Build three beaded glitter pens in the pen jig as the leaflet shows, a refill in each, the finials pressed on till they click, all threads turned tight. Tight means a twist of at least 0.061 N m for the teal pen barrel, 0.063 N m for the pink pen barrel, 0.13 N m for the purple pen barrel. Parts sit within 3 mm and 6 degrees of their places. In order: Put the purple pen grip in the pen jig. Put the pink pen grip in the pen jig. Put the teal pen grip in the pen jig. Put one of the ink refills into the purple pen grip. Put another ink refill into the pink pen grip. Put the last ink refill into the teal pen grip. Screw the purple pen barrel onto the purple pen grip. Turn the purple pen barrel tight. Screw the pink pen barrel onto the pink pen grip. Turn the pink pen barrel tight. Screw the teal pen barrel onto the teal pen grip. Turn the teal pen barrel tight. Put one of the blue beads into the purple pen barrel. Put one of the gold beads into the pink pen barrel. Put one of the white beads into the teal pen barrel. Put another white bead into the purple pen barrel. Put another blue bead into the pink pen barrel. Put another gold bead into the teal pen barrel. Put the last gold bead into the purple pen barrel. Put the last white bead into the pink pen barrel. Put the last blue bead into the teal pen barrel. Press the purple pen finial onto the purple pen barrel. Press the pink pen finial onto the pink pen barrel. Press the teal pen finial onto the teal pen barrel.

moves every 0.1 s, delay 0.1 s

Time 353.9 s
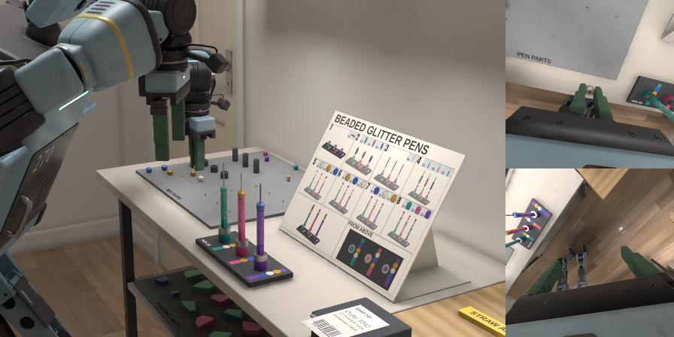C517 R466582546501600500488500401110e415556494 L469631676500600500547500412016e453576748

L517472455
L517472455
L517473454
L516473454
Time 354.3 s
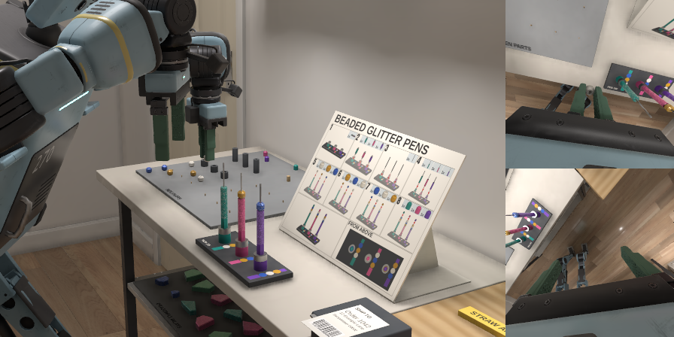C517 R466582546501600500488501401110e415556494 L476619656500600501547501412016e466570729

L516472455e517481454
L516475457e513482456
L512488467e509491466
L508502479e505499481
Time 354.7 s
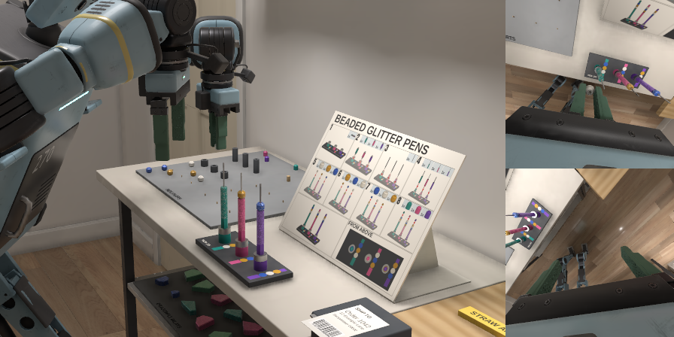C517 R466582546501600500488501401110e415556494 L483608638500600501547501412016e472563711

L504505490
L502502497
hold
hold
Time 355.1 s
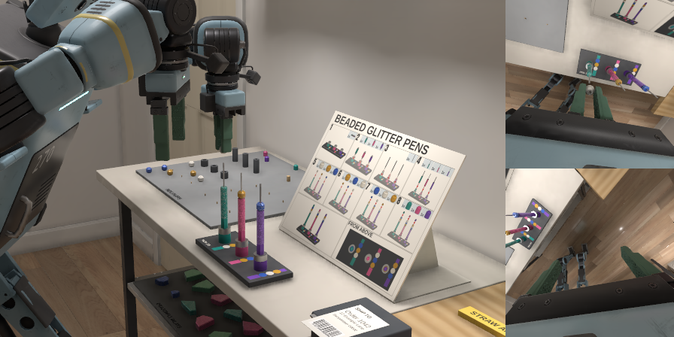C517 R466582546501600500488501401110e415556494 L484609634500600501547500412016e473564709

hold
hold
L499500501
hold
hold
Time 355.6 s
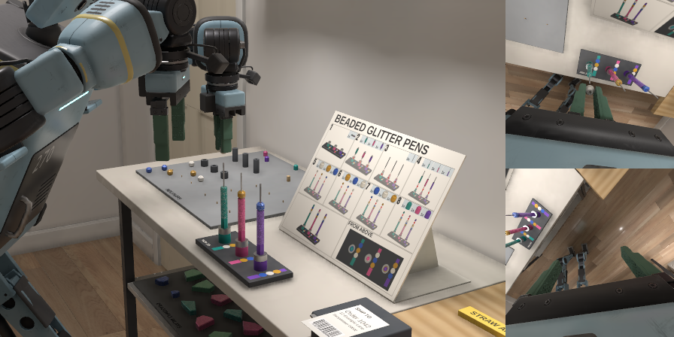C517 R466582546501600500488501401110e415556494 L484609634500600500547500412016e473564709

hold
L500507501
L500513501
L500514500
L500512499
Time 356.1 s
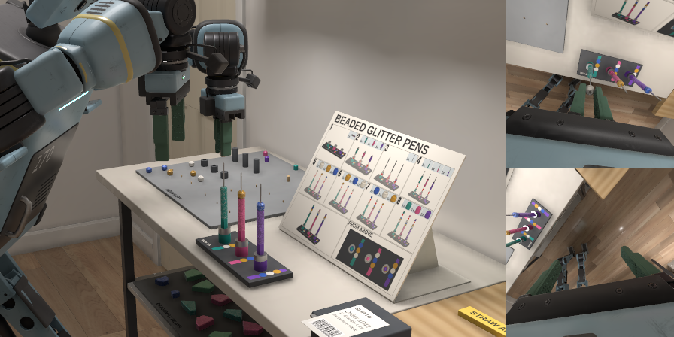C517 R466582546501600500488501401110e415556494 L484613634500600500547500412016e473566710

L500515500
L500518500
L501521500
L500521500
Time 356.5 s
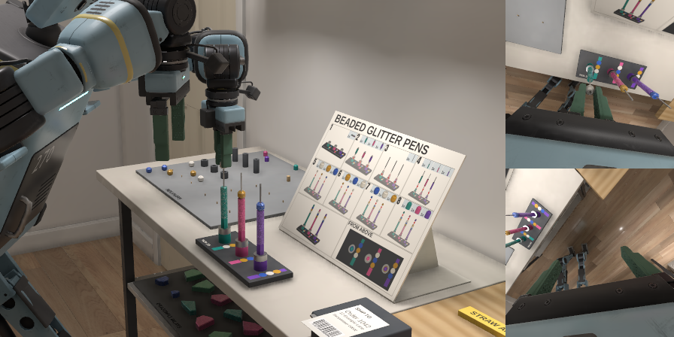C517 R466582546501600500488501401110e415556494 L484619634500600500547500412016e474570710

L500521500
L500519500
L500512500
hold
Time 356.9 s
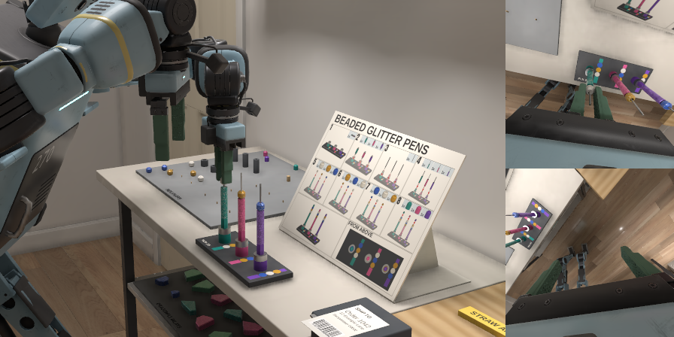C517 R466582546501600500488501401110e415556494 L484628634500600500547500412016e474574710

hold
L500501500500500500512
hold
hold
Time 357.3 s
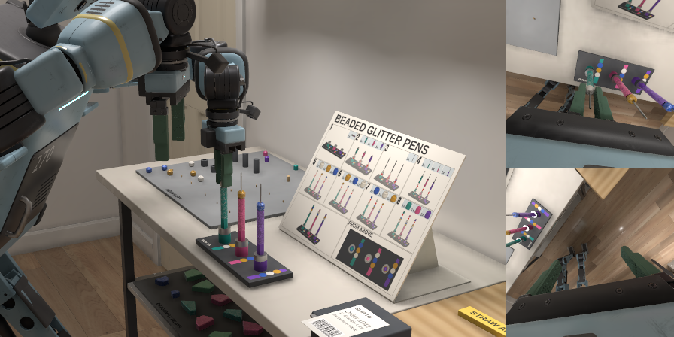C517 R466582546501600500488501401110e415556494 L484628634500600500547500412028e474574710

hold
L500499500
L500489500
L500476501
L499463505e497478504
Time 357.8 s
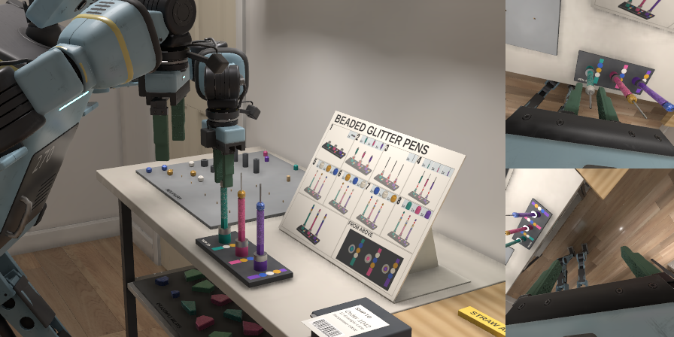C517 R466582546501600500488501401110e415556494 L484625634500600500547500412028e474572710

L498456511500500500503e495476509
L495471527e491486524
L492498544e486501542
L492515553e481511551
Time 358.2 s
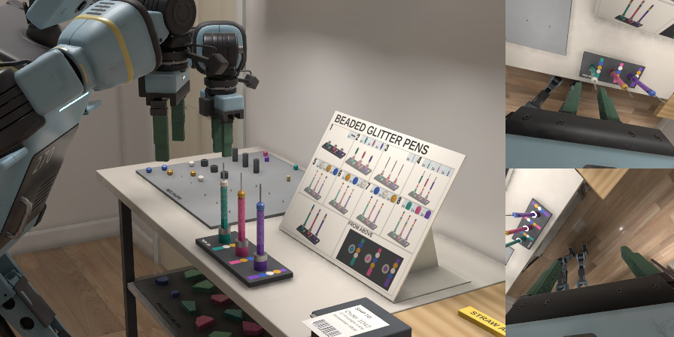C517 R466582545501600501488501401110e415556494 L483612642501600500547500412031e470566721

L491520554e477513551
L491520553
L491521552
L491520552
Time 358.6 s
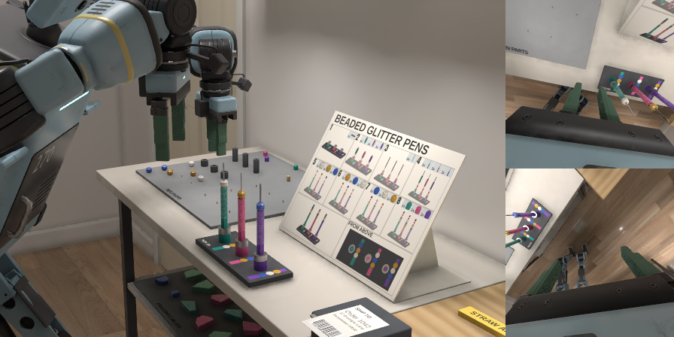C517 R466582546501600501488501401110e415556494 L479620665500600500547500412031e458572742

L491520553
L491520553
L491521553
L491521553
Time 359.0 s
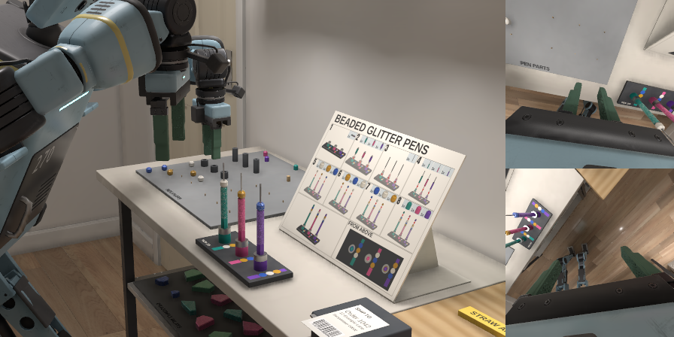C517 R466582546501600501488501401110e415556494 L475629688500600500547500412031e440578760

L491520553
L491520553
L491520552
L491520553
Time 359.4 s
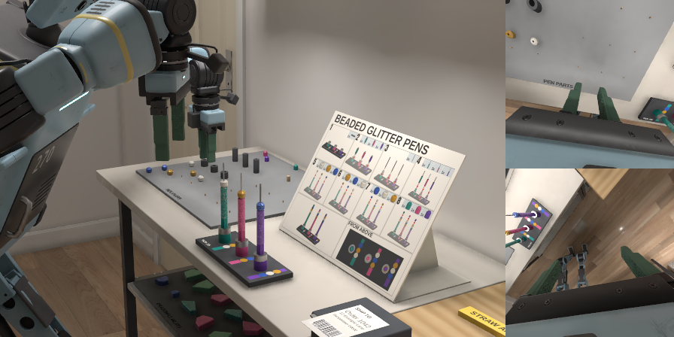C517 R466582546501600501488501401110e415556494 L471637710500600500547500412031e418580770

L491520553
L491520553
L491520552
L493520541e475500503
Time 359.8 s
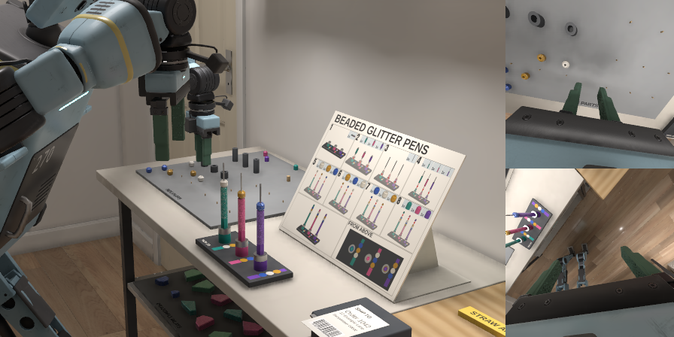C517 R466582546501600501488501401110e415556494 L467646733500600499547500412031e401578774

L495520526e487502502
L498513513e495502501
hold
L500501500
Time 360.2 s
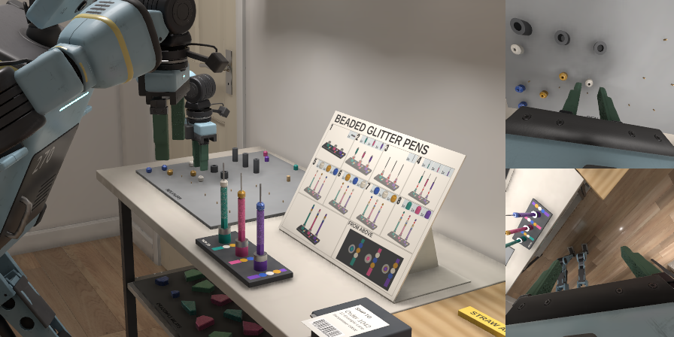C517 R466582546501600500488501401110e415556494 L465653743500600500547500412031e397579774

hold
hold
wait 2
L501500499
hold
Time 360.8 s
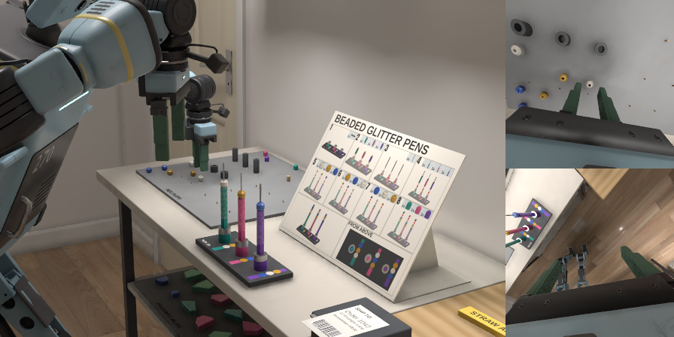C517 R466582546501600500488501401110e415556494 L465653743500600500547500412031e397579774

hold
hold
L498509500
L498517500
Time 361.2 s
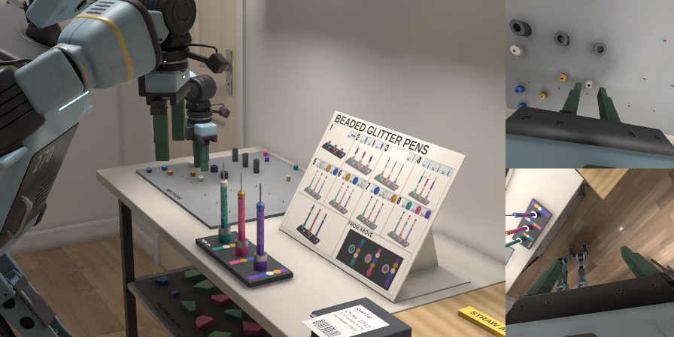C517 R466582546501600500488501401110e415556494 L465654743500600500547500412031e397579774

L499519500
L500514500
L499508500
L500503500
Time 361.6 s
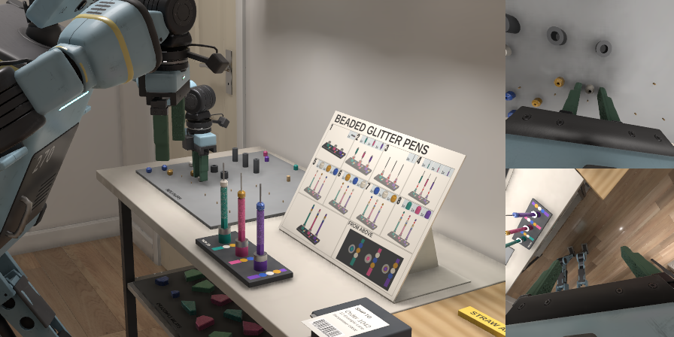C517 R466582546501600500488501401110e415556494 L464660742500600500547500412031e399579774

L500501500
hold
L500500500500500500482
hold
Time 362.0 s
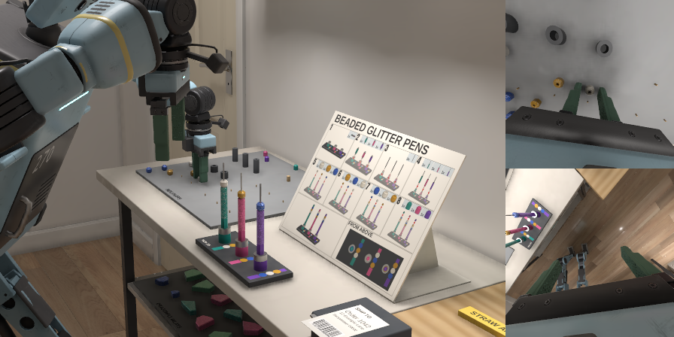C517 R466582546501600500488501401110e415556494 L464661742500600500547500412022e399579774

hold
hold
L500498500
L500488500
L500476498
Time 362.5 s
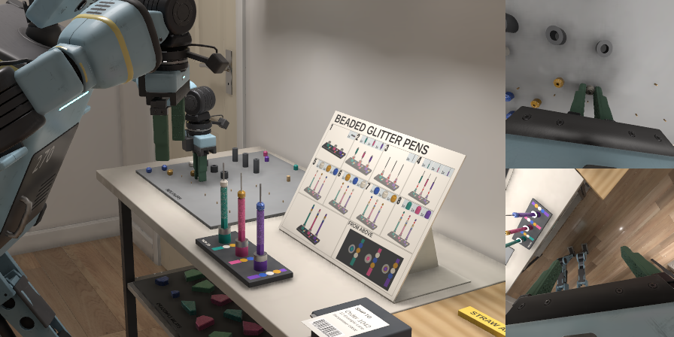C517 R466582546501600500488501401110e415556494 L464660743500600500547500412016e398579774

L502466490
L505461479
L510467465
L513477454
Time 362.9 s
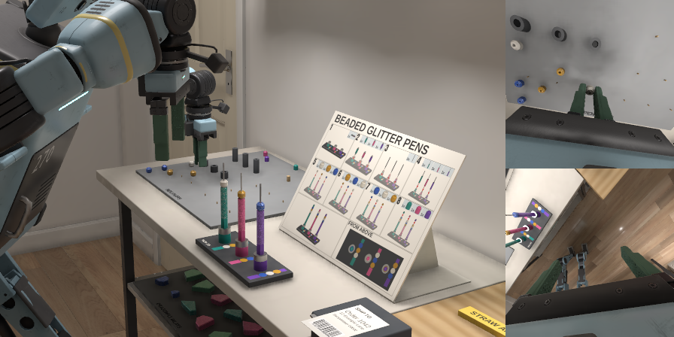C517 R466582546501600500488501401110e415556494 L466645736500600500547500412016e401578774

L514482448
L513483447
L513482448e549497486
L513482448e550495481
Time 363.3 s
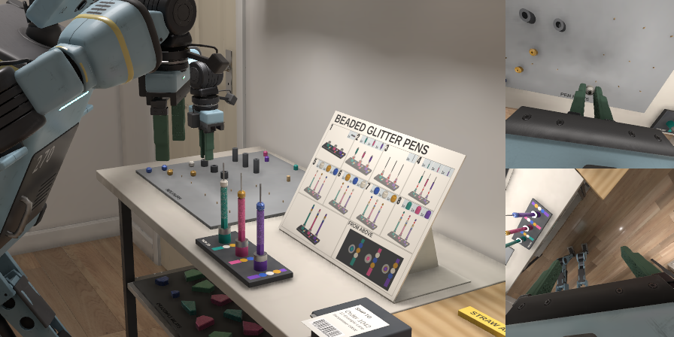C517 R466582546501600500488501401110e415556494 L472637715500600500547500412016e421579769

L514482448
L513483448
L513482448
L513482448
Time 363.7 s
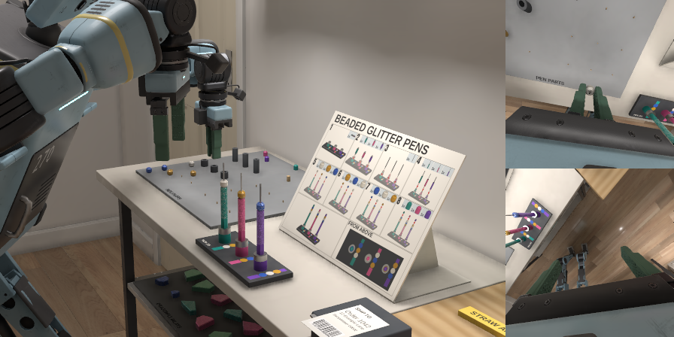C517 R466582546501600500488501401110e415556494 L478629693500600500547500412016e443577758

L513482448e543490461
L514482448e539487459
L514482448e535488457
L513482448e531490456
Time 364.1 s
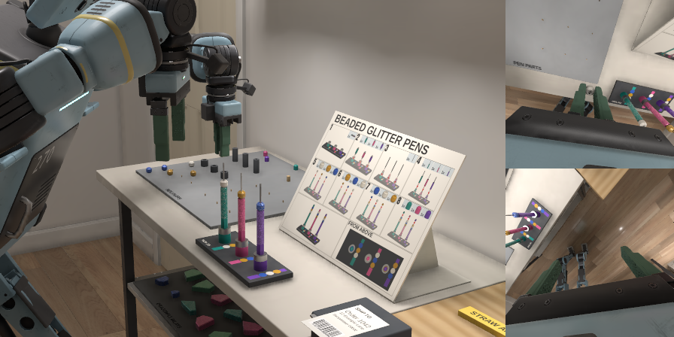C517 R466582546501600500488501401110e415556494 L484622670500600500547500412016e460572740

L513482448e528489452
L513482448e524488451
L513481448e519487452
L513482449e516489449
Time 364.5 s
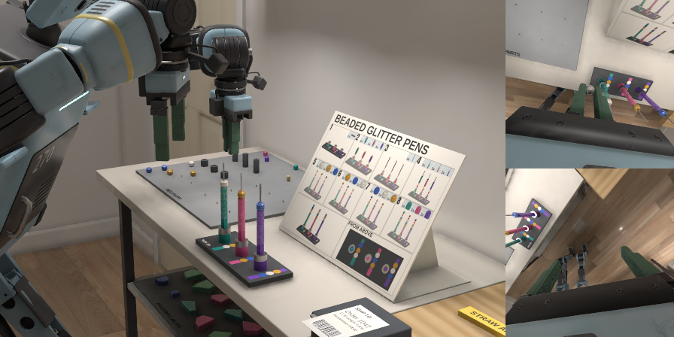C517 R466582546501600500488501401110e415556494 L489614648500600500547501412016e471567719

L513482449e512488449
L513483448e508488448
L514482448
L514482448499501500500
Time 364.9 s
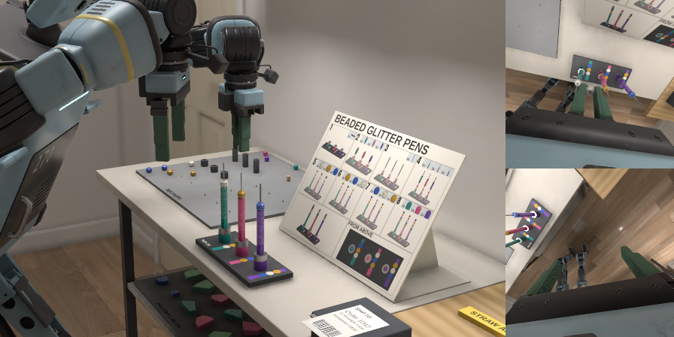C517 R466582546501600500488501401110e415555494 L495606626500600500547500412016e474562696

L513484449
L513486451
L511500459500500499500
L508516470
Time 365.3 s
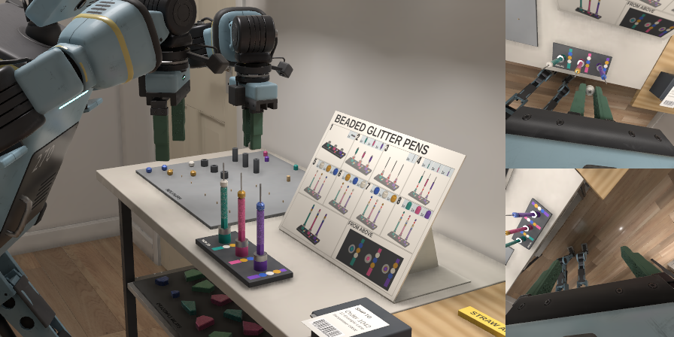C517 R466582546501600500488501401110e415555494 L501600604499600500547500412016e472560672

L505526485
L503525496e502510498
L501515501
L500505501
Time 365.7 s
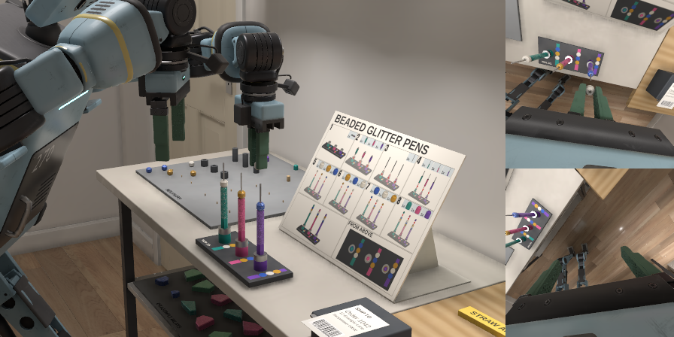C517 R466582546501600500488501401110e415556494 L503609599500600500547500412016e472564669

hold
hold
L500500500
hold
L501503500
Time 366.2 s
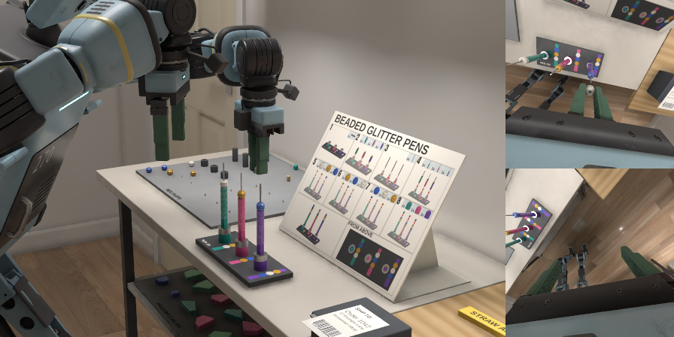C517 R466582546501600500488501401110e415556494 L503610599500600500547500412016e472564669

L502509499
L502513499
L502512500
L501513500
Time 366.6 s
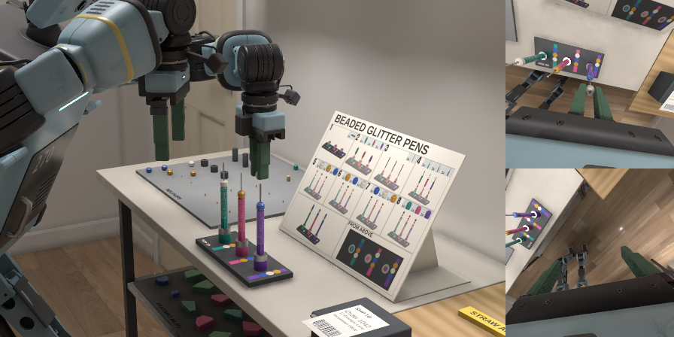C517 R466582546501600500488501401110e415556494 L503614598500600500547500412016e473567669

L500518500
L500521500
L500521500
L500516500
